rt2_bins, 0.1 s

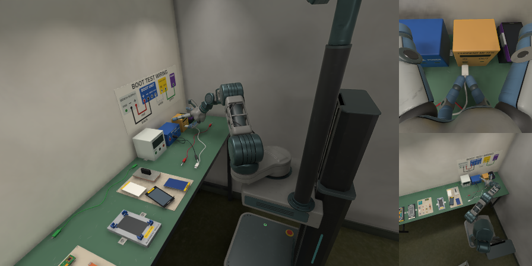R 626 -234 57, 68 1 -73, -51 -72 -48, 120, tips 0 -126 136, 126 0 136, 0 13 158, -14 0 159. Base. Camera 6 752 635, 42 -76 -49, -89 -44 -9

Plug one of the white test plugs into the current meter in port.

0 129 128 128 128 128 128 87 128 128 128 128 128 128 128 128 128 128 128 128 128 128 128
